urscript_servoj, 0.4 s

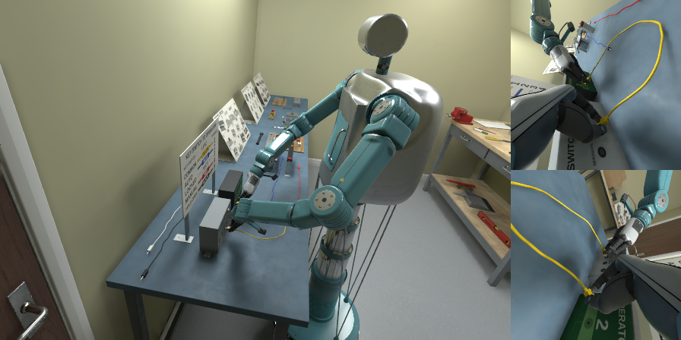R joints 41 16 -79 72 42 -24 -31, 459 17 57, 44 1 -90, 10 99 6, 0, tips 15 35 124, 16 55 125, 7 45 64. L joints 34 39 -62 72 98 -33 -97, 468 187 57, 41 -6 -91, -2 100 -7, 0, tips 16 -36 124, 16 -56 125, 7 -45 64. Torso joints 520. Base. Camera 333 1012 770, 7 -88 -48, -99 -12 8
servoj([0.7235, 0.2874, -1.3799, 1.2527, 0.7258, -0.4271, -0.5481]) # right
rq_move(255) # right
set_thumb([0.015, 0.035, 0.124]) # right
set_index([0.016, 0.055, 0.125]) # right
set_middle([0.007, 0.045, 0.064]) # right
servoj([0.5989, 0.6770, -1.0818, 1.2612, 1.7069, -0.5798, -1.6969]) # left
rq_move(255) # left
set_thumb([0.016, -0.036, 0.124]) # left
set_index([0.016, -0.056, 0.125]) # left
set_middle([0.007, -0.045, 0.064]) # left
set_torso([0.520])
set_base([0.000, 0.000, 0.0000])

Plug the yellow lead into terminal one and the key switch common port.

servoj([0.7395, 0.2805, -1.3919, 1.2271, 0.7569, -0.4137, -0.5664]) # right
set_thumb([0.017, 0.063, 0.112]) # right
set_index([0.021, 0.029, 0.112]) # right
set_middle([0.007, 0.045, 0.063]) # right
servoj([0.6069, 0.6662, -1.0763, 1.2401, 1.7131, -0.5871, -1.7093]) # left
set_thumb([0.018, -0.062, 0.113]) # left
set_index([0.021, -0.032, 0.113]) # left
set_base([0.000, 0.000, -0.0001])
